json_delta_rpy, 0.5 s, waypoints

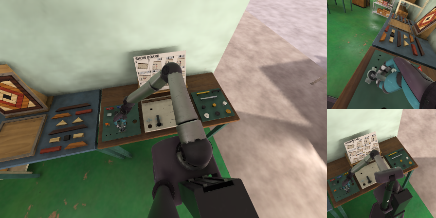R 378 387 942, -33 -3 -94, 8 100 -6, 14, tips 15 33 123, 23 62 125, 6 62 124, -10 43 56, -22 42 51. Base. Head -12 60. Camera 9 143 1752, 49 -10 -87, -20 -98 0

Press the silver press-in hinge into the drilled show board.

{"arm": {"position": {"x": 0.7, "y": -159.5, "z": 10.2}, "rotation": {"roll": 2.7, "pitch": -10.6, "yaw": 4.2}, "grip": 0.00, "thumb": {"thumb_x": 1.5, "thumb_y": 19.9, "thumb_z": -7.2}, "index": {"index_x": -1.7, "index_y": -10.0, "index_z": -3.3}, "middle": {"middle_x": -0.4, "middle_y": -10.1, "middle_z": -4.2}, "ring": {"ring_x": 0.2, "ring_y": -0.3, "ring_z": 0.0}, "little": {"little_x": 0.7, "little_y": -0.8, "little_z": 0.6}}}
